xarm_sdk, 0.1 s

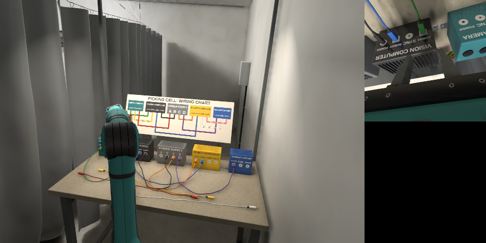R 707 146 160, 47 -10 -87, 21 98 0, 50. Base. Camera -642 -194 721, 95 -1 -31, 0 -100 3
arm.set_servo_cartesian([707.1, 146.2, 160.4, -180.0, 29.0, 167.8])
arm.set_gripper_position(387)
base.move(0.0, 0.0, 0.0)

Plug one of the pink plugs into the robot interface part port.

arm.set_servo_cartesian([728.3, 210.3, 186.6, -179.9, 28.6, 167.5])
base.move(0.1, 0.0, 0.0)
